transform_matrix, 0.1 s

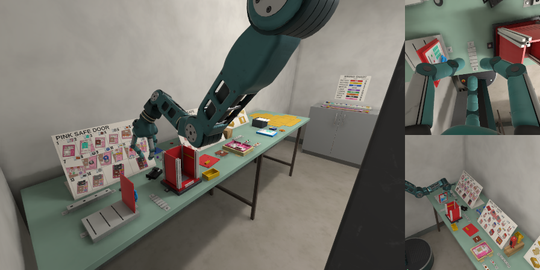R 595 51 206, 3 -1 -100, -53 -85 -1, 30, tips 0 -23 152, 20 11 152, -20 12 152. Base. Camera -96 319 559, 72 -60 -35, -63 -77 1
matrix: 0.850 -0.526 0.030 0.595 -0.526 -0.850 -0.007 0.051 0.029 -0.010 -1.000 0.206; gripper: 0.030; thumb: 0.000 -0.023 0.152; index: 0.020 0.011 0.152; middle: -0.020 0.012 0.152
base: 0.000 0.000 0.000

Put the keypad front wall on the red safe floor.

matrix: 0.984 -0.178 0.011 0.578 -0.178 -0.984 0.000 0.111 0.011 -0.002 -1.000 0.194
